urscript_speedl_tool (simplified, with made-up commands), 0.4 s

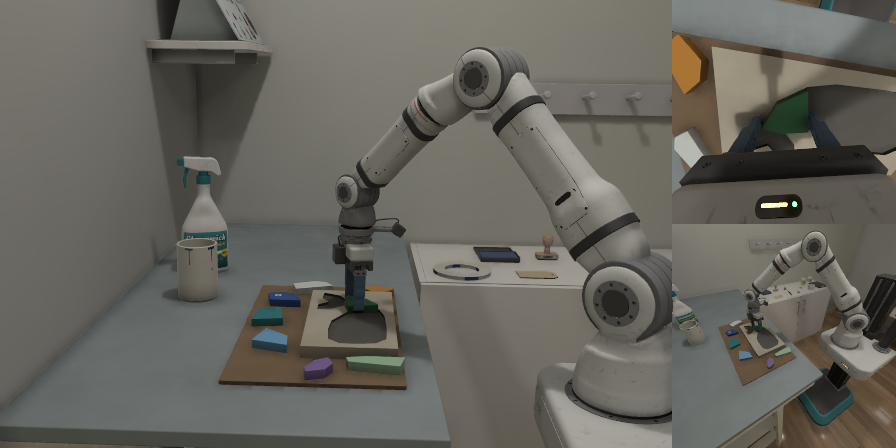R 44 462 1389, -1 100 0, 20 0 -98, 67. Base. Camera 509, 0 22 98, 100 -1 0

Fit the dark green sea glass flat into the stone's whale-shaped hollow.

speedl(in_tool([0.000, 0.000, -0.002, 0.00, 0.01, 0.00]), a=5)
rq_move(64)
set_base([0.000, 0.000, 0.000])
